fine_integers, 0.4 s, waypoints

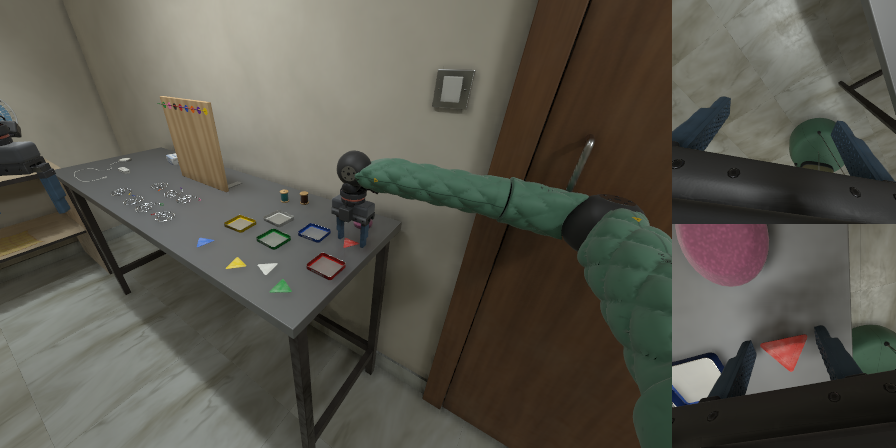R 803 -172 12, 0 0 -100, -71 -70 0, 64. L 723 493 204, 0 0 -100, 0 -100 0, 110. Camera 151 -13 451, 85 -15 -50, -17 -99 0
80316,-17243,1217,28958,-12130,43,6446,72345,49268,20445,31401,-6,-35,11000

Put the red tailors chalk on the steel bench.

80379,-17208,2235,28965,-12135,50,6571,72345,49280,20436,31410,-5,-18,11000
